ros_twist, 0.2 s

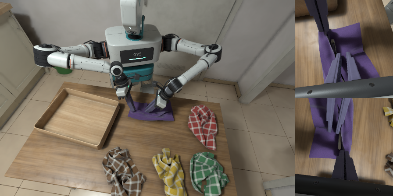R 410 -87 63, 36 21 -91, 88 -39 26, 2. L 415 3 19, -10 -48 -87, -91 41 -12, 15. Base. Camera 870 -168 800, -56 20 -80, 26 96 6

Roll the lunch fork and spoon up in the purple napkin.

right_twist: {linear: {x: 0.000, y: 0.000, z: 0.000}, angular: {x: 0.00, y: 0.00, z: 0.00}}
right_gripper: {position: 0.000}
left_twist: {linear: {x: -0.011, y: 0.006, z: 0.001}, angular: {x: 0.01, y: 0.01, z: 0.00}}
left_gripper: {position: 0.020}
cmd_vel: {linear: {x: 0.000, y: 0.000}, angular: {z: 0.00}}
